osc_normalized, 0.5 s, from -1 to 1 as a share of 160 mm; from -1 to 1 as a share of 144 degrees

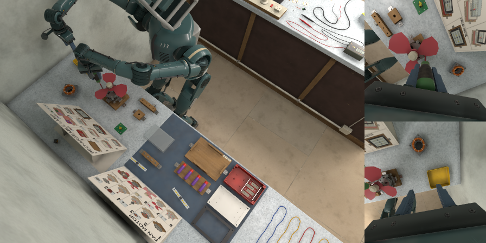R 471 -323 295, 1 0 -100, 18 -98 0, 56. L 464 -101 250, 0 0 -100, 84 -55 0, 29. Base. Camera 599 780 1422, -25 -31 -92, -77 64 0

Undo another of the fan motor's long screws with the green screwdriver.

[0.000, 0.000, 0.000, 0.000, 0.000, 0.000, -0.01, 0.007, -0.002, 0.029, 0.000, -0.001, -0.226, 0.98, 0.000, 0.000, 0.000]
